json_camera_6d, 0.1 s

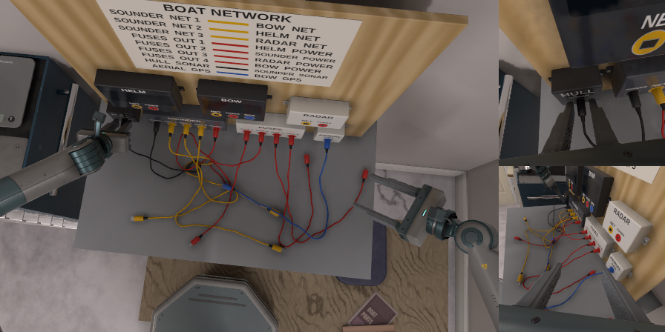R 292 67 1018, -68 -31 66, 55 -82 18, 74. L -378 -125 1226, 6 -40 91, 99 11 -2, 28. Base. Camera 1271, 0 -21 -98
{"right": {"position": [0.292, 0.067, 1.018], "rotation": [-0.486, -0.487, -0.726, 0.550, -0.815, 0.179], "gripper": 0.074}, "left": {"position": [-0.378, -0.125, 1.226], "rotation": [0.089, -0.910, -0.405, 0.994, 0.106, -0.020], "gripper": 0.028}, "base": [0.000, 0.000, 0.000]}

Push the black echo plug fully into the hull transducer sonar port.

{"right": {"position": [0.291, 0.068, 1.018], "rotation": [-0.487, -0.485, -0.727, 0.549, -0.817, 0.177], "gripper": 0.074}, "left": {"position": [-0.378, -0.126, 1.230], "rotation": [0.089, -0.909, -0.406, 0.994, 0.107, -0.020], "gripper": 0.000}, "base": [0.000, 0.000, 0.000]}
